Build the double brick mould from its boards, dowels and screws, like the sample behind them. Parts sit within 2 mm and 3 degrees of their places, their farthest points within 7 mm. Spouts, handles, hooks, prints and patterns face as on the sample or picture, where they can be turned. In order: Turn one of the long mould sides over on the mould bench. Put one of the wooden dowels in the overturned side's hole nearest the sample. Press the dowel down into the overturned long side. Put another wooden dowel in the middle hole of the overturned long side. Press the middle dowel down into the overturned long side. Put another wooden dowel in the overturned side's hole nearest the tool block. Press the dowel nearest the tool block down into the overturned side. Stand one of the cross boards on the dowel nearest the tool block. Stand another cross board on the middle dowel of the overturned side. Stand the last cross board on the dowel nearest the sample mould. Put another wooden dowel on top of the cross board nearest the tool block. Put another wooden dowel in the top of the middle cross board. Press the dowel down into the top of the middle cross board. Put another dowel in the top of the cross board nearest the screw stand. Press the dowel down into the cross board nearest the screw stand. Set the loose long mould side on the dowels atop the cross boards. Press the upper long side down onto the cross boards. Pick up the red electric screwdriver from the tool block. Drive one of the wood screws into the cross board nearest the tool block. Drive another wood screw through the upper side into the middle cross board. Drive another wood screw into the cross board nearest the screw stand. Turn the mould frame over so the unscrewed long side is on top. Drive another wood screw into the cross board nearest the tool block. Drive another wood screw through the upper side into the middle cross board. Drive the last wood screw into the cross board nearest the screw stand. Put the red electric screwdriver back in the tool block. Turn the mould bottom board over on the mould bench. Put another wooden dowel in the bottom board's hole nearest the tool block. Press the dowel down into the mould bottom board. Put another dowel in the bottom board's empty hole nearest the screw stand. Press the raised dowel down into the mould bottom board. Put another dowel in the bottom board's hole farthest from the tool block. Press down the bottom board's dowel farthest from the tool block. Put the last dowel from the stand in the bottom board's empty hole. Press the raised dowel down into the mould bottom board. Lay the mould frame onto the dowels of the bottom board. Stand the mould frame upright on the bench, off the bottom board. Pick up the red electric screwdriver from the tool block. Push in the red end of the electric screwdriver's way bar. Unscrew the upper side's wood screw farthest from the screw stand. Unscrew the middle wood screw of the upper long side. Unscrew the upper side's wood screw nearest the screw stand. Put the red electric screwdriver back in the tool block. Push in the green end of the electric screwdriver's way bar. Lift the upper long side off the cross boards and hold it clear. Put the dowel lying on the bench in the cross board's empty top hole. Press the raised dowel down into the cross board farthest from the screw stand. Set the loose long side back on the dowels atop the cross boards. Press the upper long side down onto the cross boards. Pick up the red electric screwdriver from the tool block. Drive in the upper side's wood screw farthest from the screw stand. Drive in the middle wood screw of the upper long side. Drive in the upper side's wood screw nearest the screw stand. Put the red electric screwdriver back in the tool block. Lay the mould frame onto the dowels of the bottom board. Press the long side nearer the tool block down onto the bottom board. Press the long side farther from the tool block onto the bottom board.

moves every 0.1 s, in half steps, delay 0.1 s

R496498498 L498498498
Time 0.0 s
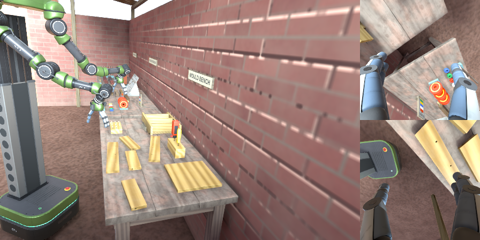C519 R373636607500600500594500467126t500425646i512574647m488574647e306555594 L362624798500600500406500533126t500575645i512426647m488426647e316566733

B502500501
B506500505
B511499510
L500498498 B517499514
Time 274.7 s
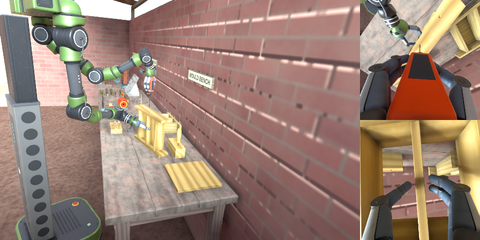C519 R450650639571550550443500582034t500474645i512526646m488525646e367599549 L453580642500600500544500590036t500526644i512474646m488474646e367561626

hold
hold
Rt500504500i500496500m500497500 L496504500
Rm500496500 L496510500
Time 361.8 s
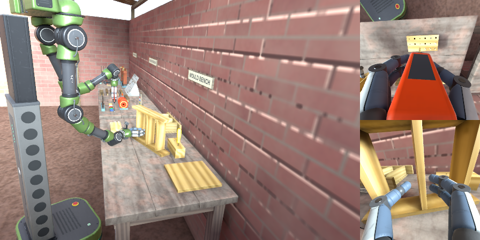C519 R441655634583500556556500417037t500473645i512526646m488526647e360599539 L372619710500600500478500598036t500526644i512474646m488474646e313595643

L454586563500480500500
L469580544500486500500
L483570525502492500500
L492546508
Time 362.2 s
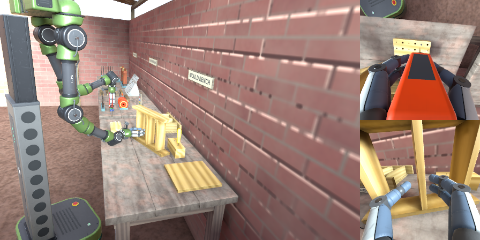C519 R441655634583500556556500417037t500473645i512526646m488526647e360599539 L366632719500600499469501595036t500526644i512474646m488474646e311596644

hold
hold
hold
hold
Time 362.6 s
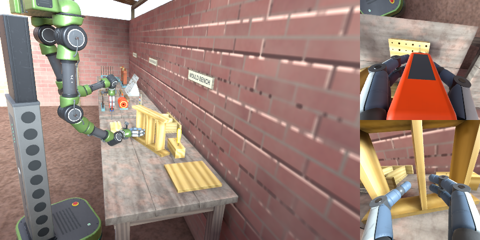C519 R441655634583500556556500417037t500473645i512526646m488526647e360599539 L366637719500600500468500595036t500526644i512474646m488474646e310596644

hold
L502496498
L502496496
L502496496
hold
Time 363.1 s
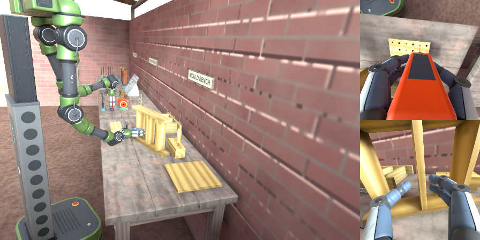C519 R441655634583500556556500417037t500473645i512526646m488526647e360599539 L366637719500600500468500595036t500526644i512474646m488474646e310596644

hold
hold
L496504498
L494512498
L494520498
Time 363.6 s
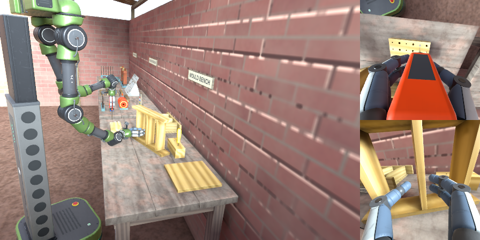C519 R441655634583500556556500417037t500473645i512526646m488526647e360599539 L366637719500600500468500595036t500526644i512474646m488474646e310596644

L498522498
L500518498
L500514498
L498510498
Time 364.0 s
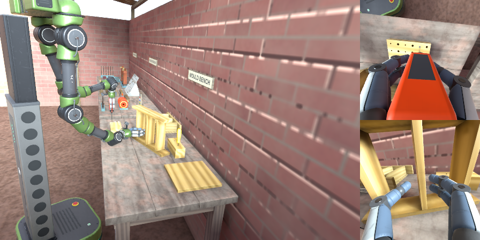C519 R441655634583500556556500417037t500473645i512526646m488526647e360599539 L366642719500600500468500595036t500526644i512474646m488474646e309596643

L498508498
L498508498
L498510498
L498510498
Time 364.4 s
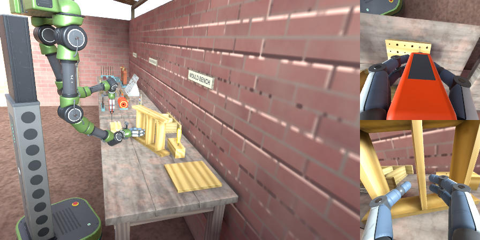C519 R441655634583500556556500417037t500473645i512526646m488526647e360599539 L366643719500600501468500595036t500526644i512474646m488474646e309596643

L498510496
hold
L498510498
hold
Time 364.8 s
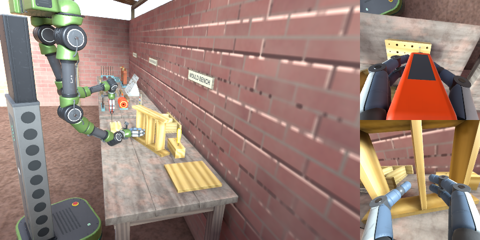C519 R441655633583500556556500417037t500473645i512526646m488526647e360599539 L366644719500600501468499595036t500526644i512474646m488474646e309596643

L498502498
L498492496
L498480496
L498466498
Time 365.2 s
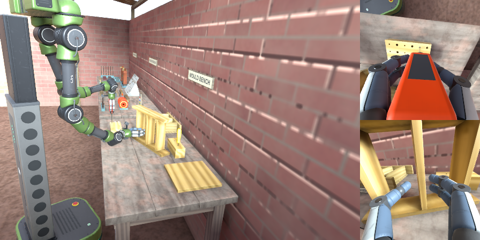C519 R441655634583500556556500417037t500473645i512526646m488526647e360599539 L366644719500600500468500595036t500526644i512474646m488474646e309596643

L498454498
L498446498
L498442498
L500438500
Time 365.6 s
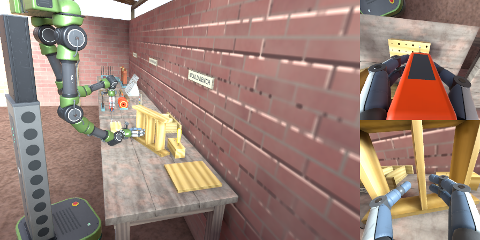C519 R441655634583500556556500417037t500473645i512526646m488526647e360599539 L365635719500600500468500595036t500526644i512474646m488474646e309596643

L500442500
L500458498
hold
hold
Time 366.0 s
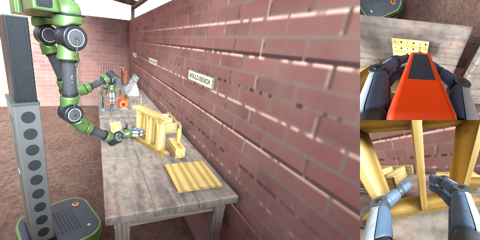C519 R441655634583500556556500417037t500473645i512526646m488526647e360599539 L366628719500600500468500595036t500526644i512474646m488474646e311596645

hold
hold
L527468476500512500500
L555438455500524500500
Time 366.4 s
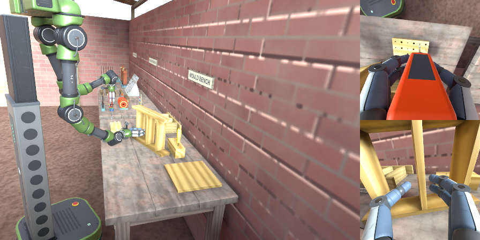C519 R441655634583500556556500417037t500473645i512526646m488526647e360599539 L366628719500600500468500595036t500526644i512474646m488474646e311596645

L576414437500534500500
L578408433500536500500
L576404433500536500500
L574404436500534500500
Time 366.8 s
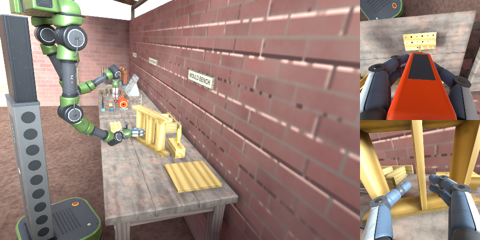C519 R441655634583500556556500417037t500473645i512526646m488526647e360599539 L380612708500600501490499599036t500526644i512474646m488474646e318594645

L574402438500534500500
L572402438498534500500
L572402438498534500500
L574402436498534500500
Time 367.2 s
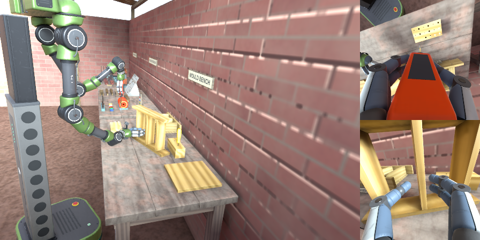C519 R441655634583500556556500417037t500473645i512526646m488526647e360599539 L391598698500600500508500600036t500526644i512474646m488474646e326591646

L576404435500536498500
L578408433500536498500
L580412431500538498500
L582418429500538500500
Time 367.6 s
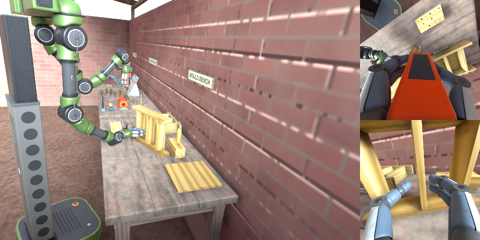C519 R441655634583500556556500417037t500473645i512526646m488526647e360599539 L407580686500600500532500595036t500526644i512474646m488474646e342582646

L586426427500540500500
L590438425500542500500
L592456423498542498500
L586478427498540498500
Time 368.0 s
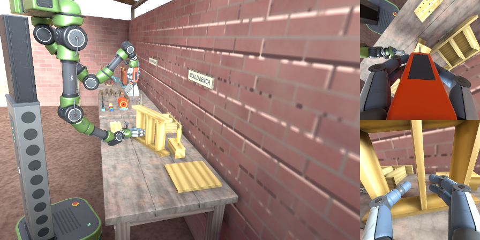C519 R442655634583500556556500417037t500473645i512526646m488526647e360599539 L421570675500600500551500586036t500526644i512474646m488474646e351576643

L563510444500530498500
L538536466500518498500
L513538485500508498500
hold
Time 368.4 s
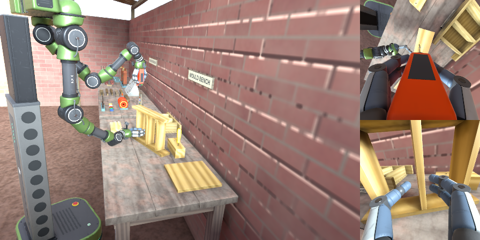C519 R442655633583500556556500417037t500473645i512526646m488526647e360599539 L432573665500600500565500576036t500526644i512474646m488474646e356573639

hold
L496498500
hold
hold
hold
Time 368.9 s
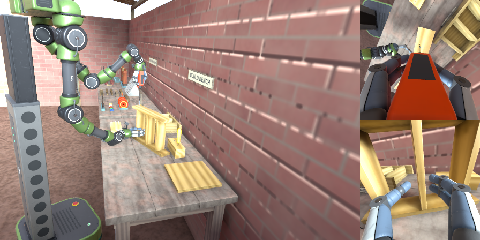C519 R442655633583500556556500417037t500473645i512526646m488526647e360599539 L432574665501600500566500575036t500526644i512474646m488474646e355574639

hold
L494496500
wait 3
L496502498
L498508498
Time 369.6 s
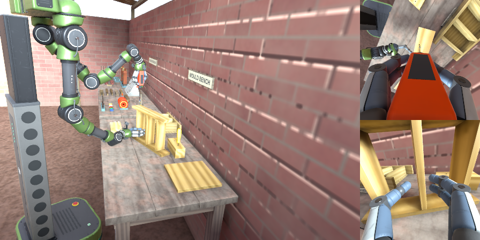C519 R442655633583500556556500417037t500473645i512526646m488526647e360599539 L432574665501600500566500575036t500526644i512474646m488474646e355574639

L498512498
L498512498
L496510498
L496508498
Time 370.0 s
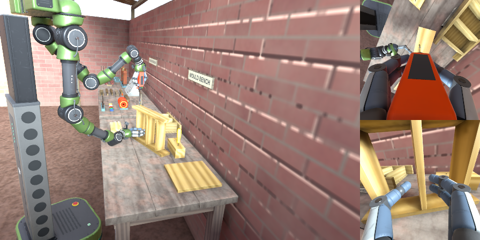C519 R442655633583500556556500417037t500473645i512526646m488526647e360599539 L432577665501600500566500575036t500526644i512474646m488474646e354575638

L496506500
L496506500
L496506500
L496504498
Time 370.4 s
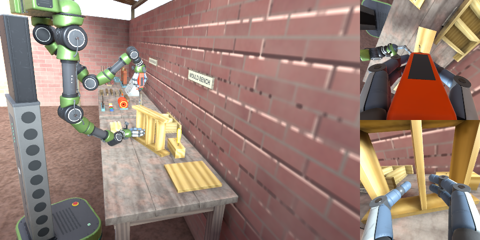C519 R442655633583500556556500417037t500473645i512526646m488526647e360599539 L432579665501600500566500575036t500526644i512474646m488474646e353576638

L498502498
hold
L498496500
hold
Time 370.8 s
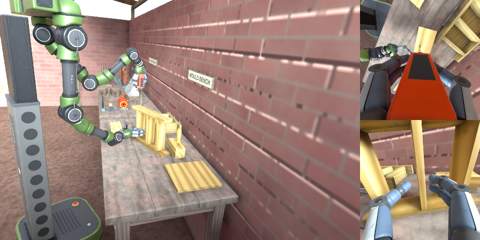C519 R442655633583500556556500417037t500473645i512526646m488526647e360599539 L432580665501600500566500575036t500526644i512474646m488474646e352576638

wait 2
L496504498
L496512498
L496518498
L496518500
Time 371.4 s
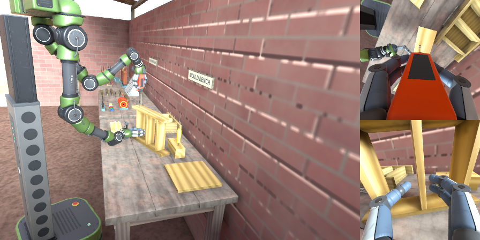C519 R442655633583500556556500417037t500473645i512526646m488526647e360599539 L432581665501600500566500575036t500526644i512474646m488474646e352577638

L496518500
L496518500
L496524498500500502500
L496528500
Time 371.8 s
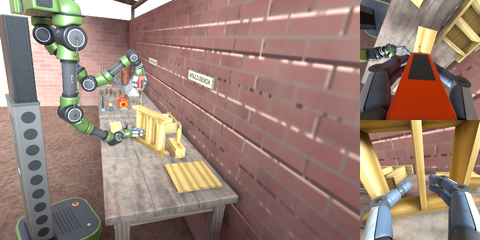C519 R441655633583500556556500417037t500473645i512526646m488526647e360599539 L432583665501600500566499575036t500526644i512474646m488474646e351577638

L496530500
hold
L496532500
hold
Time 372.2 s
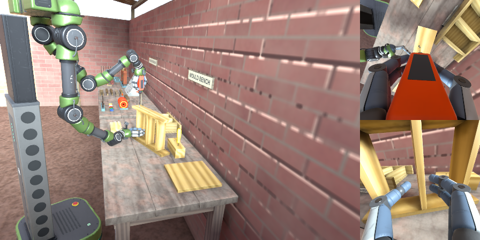C519 R441655633583499556556500417037t500473645i512526646m488526647e361599539 L432583665502600501566498576035t500526644i512474646m488474646e351577638

hold
L494534500
hold
hold
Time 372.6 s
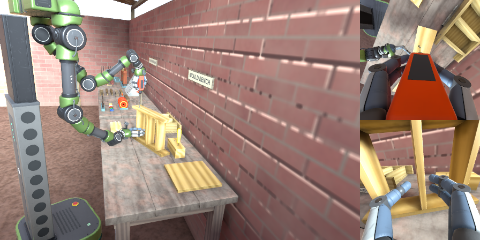C519 R441655633583499556556500417037t500473645i512526646m488526647e361599539 L432584665502600501566498576035t500526644i512474646m488474646e351577638

L494536500
hold
hold
L494538502
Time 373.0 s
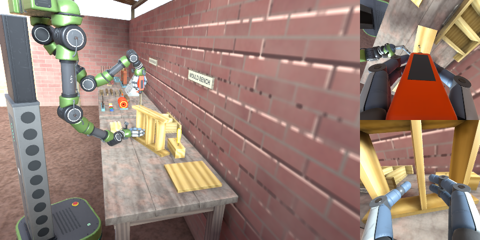C519 R441655633583499556556500417037t500473645i512526646m488526647e361599539 L432584665502600501566498576035t500526644i512474646m488474646e351578638

hold
hold
L494540500
hold
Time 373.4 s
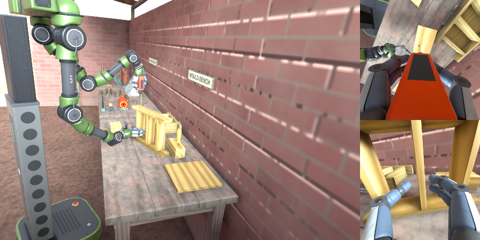C519 R441655633583499556556500417037t500473645i512526646m488526647e361599539 L432584665503600501565498576035t500526644i512474646m488474646e351578638

L494542500
hold
hold
L496544502
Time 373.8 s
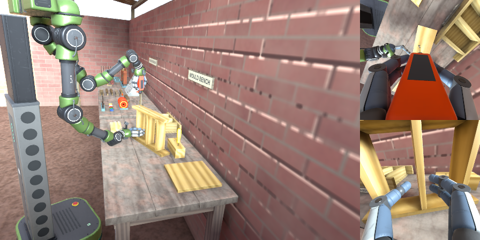C519 R441655633583499556556500417037t500473645i512526646m488526647e361599539 L432584665503600501565498576035t500526644i512474646m488474646e350578638

hold
hold
hold
L494536500
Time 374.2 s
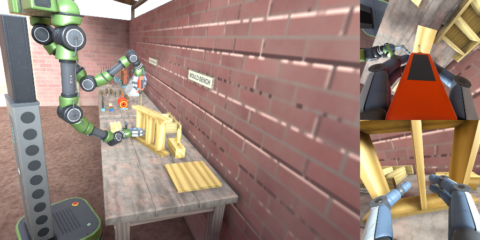C519 R441654633583499556556500417037t500473645i512526646m488526647e361599539 L433584665503600501565497576035t500526644i512474646m488474646e351578638

L494530500
hold
hold
hold
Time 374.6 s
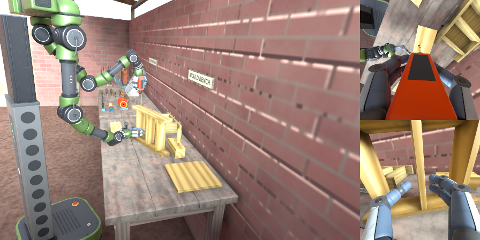C519 R441655633583499556556500417037t500473645i512526646m488526647e361599539 L433584665502600501565498576035t500526644i512474646m488474646e351578638

L494532500
L494534500
hold
L494536500
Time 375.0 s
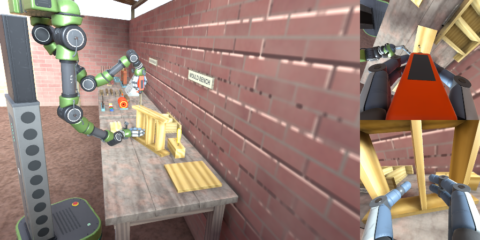C519 R441655633583499556556500417037t500473645i512526646m488526647e360599539 L433584665502600501565498576035t500526644i512474646m488474646e351578638

L494538502
hold
L494540502
hold
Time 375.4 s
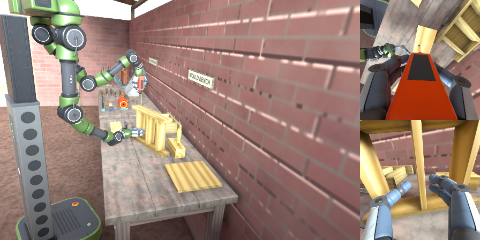C519 R441654633583499556556500417037t500473645i512526646m488526647e361599539 L433584665502600501565498576035t500526644i512474646m488474646e351578638

L494542500
L494544500
hold
L494546502
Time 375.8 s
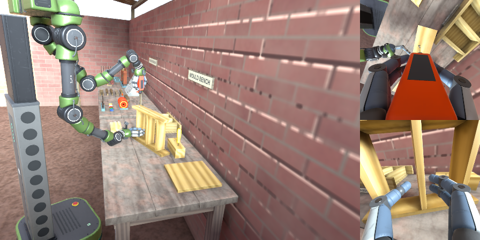C519 R441654633583499556556500417037t500473645i512526646m488526647e361599539 L432584665503600501565498576035t500526644i512474646m488474646e350578638

hold
L494548502
L496550502
hold
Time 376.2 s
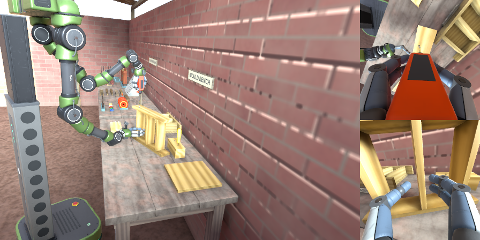C519 R441654633583499556556500417037t500473645i512526646m488526647e361599539 L432584665503600501565497576035t500526644i512474646m488474646e350578638

L496552500
L496554500
hold
L494556502
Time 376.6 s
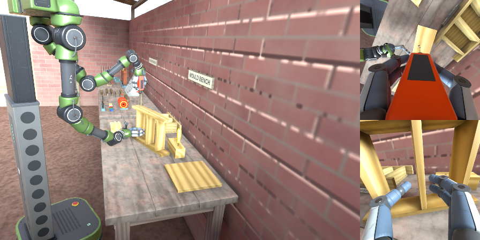C519 R441654633583499556556500417037t500473645i512526646m488526647e361599539 L432584665503600501565497576035t500526644i512474646m488474646e350578638

L494558502
hold
L496560502
hold
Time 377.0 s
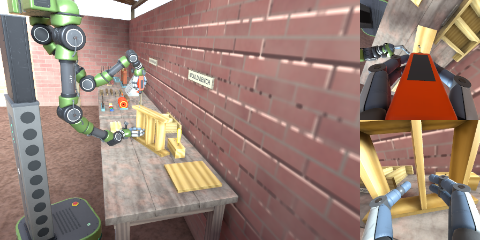C519 R441654633583499556556500417037t500473645i512526646m488526647e361599539 L432584665503600501565497576035t500526644i512474646m488474645e350578638

L496562502
L496564502
hold
L496566502
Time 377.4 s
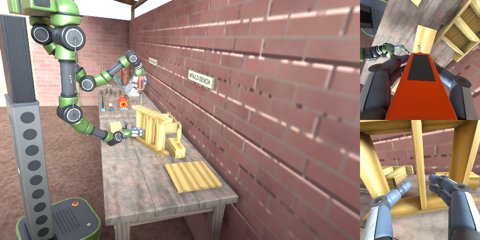C519 R441654633583499556556500417037t500473645i512526646m488526647e361599539 L432584665504600502565497576035t500526644i512473645m488474645e350578638

hold
L496568502
L506502506500500500500
hold
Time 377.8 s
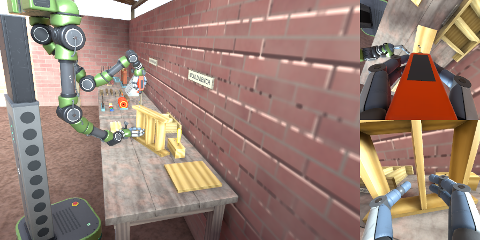C519 R441654633583499556556500417037t500473645i512526646m488526647e361599539 L432584665503600502565496576035t500526644i512474645m488474645e350578638

hold
L502506504
hold
hold
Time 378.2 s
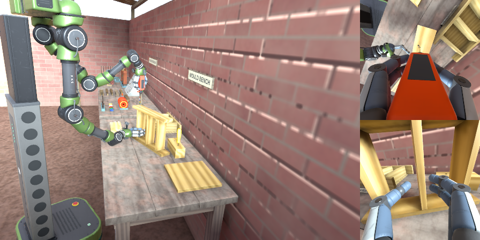C519 R442655634583500556556500417037t500473645i512526646m488526647e360600539 L434583666503600501565497576036t500526644i512473646m488474646e351577638

hold
L500506500500500498500
L500506502
hold
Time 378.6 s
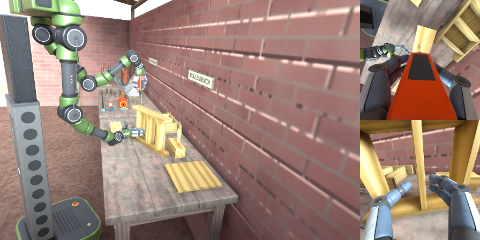C519 R441655633583499556556500417037t500473645i512526646m488526647e360599539 L433583665502600501565497576036t500526644i512473646m488474646e351577638

hold
hold
hold
hold
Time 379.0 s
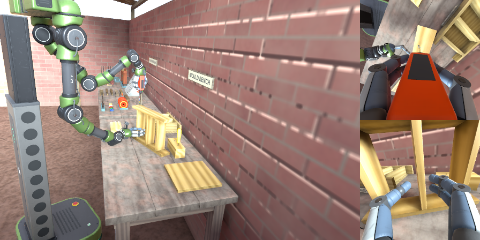C519 R441655633583500556556500417037t500473645i512526646m488526647e360599539 L433583665502600501565498576036t500526644i512473646m488474646e351577638

hold
hold
hold
hold
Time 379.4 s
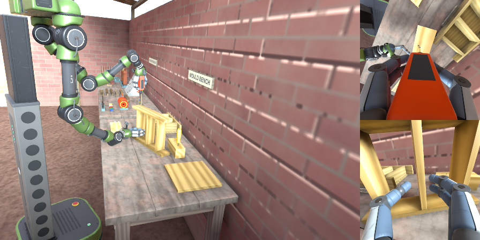C519 R441655633583500556556500417037t500473645i512526646m488526647e360599539 L433583665502600501565498576036t500526644i512473646m488474646e351577638

hold
hold
hold
hold
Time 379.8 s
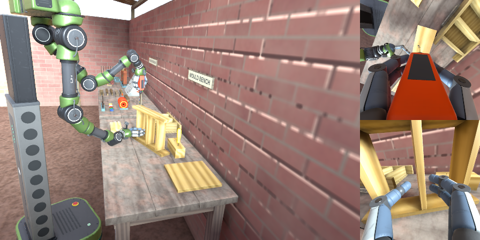C519 R441655633583500556556500417037t500473645i512526646m488526647e360599539 L433583665502600501565498576036t500526644i512473646m488474646e351577638

hold
hold
hold
hold
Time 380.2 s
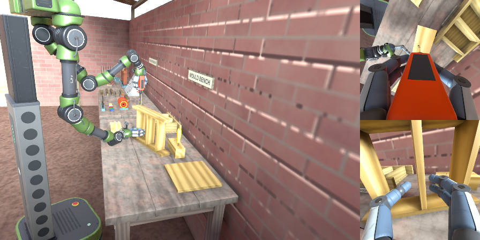C519 R441655633583500556556500417037t500473645i512526646m488526647e360599539 L433583665502600501565498576036t500526644i512473646m488473646e351577638

hold
hold
hold
hold
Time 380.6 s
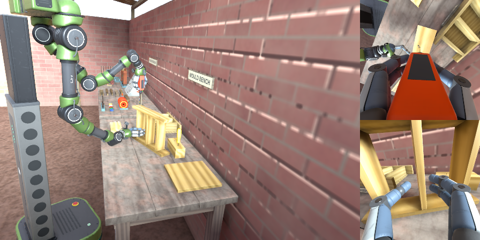C519 R441655633583500556556500417037t500473645i512526646m488526647e360599539 L433583665502600501565498576036t500526644i512473646m488474646e351577638

hold
hold
hold
hold
